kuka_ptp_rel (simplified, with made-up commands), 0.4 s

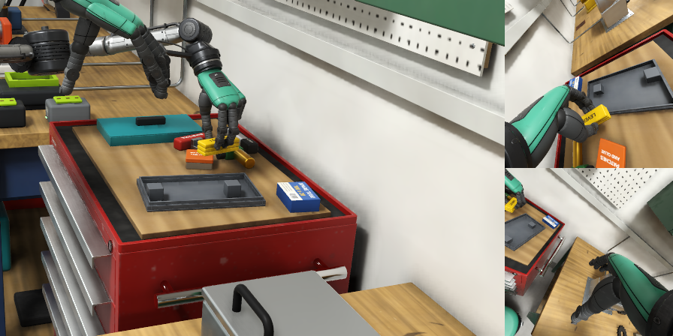R joints 130 78 -69 127 101 -105 51, 328 -260 317, 0 0 -100, 100 0 0, 96, tips 15 -12 123, 21 106 124, 4 106 125, -13 107 122, -28 104 102. L joints 84 43 -66 78 99 -74 -34, 579 157 95, 0 1 -100, -41 91 1, 23, tips 15 -27 124, 24 -65 126, 6 -65 125, -10 -42 56, -22 -41 51. Torso joints 285. Base. Camera 223 -1207 570, 29 89 -35, 96 -28 8

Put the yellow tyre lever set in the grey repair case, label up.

R: PTP_REL {A1 0.01, A2 -0.08, A3 0.00, A4 0.01, A5 0.00, A6 -0.02, A7 0.07}
L: PTP_REL {A1 -0.08, A2 -12.43, A3 0.10, A4 -4.76, A5 1.21, A6 -4.03, A7 -8.91}
L: GRIP(8.2)
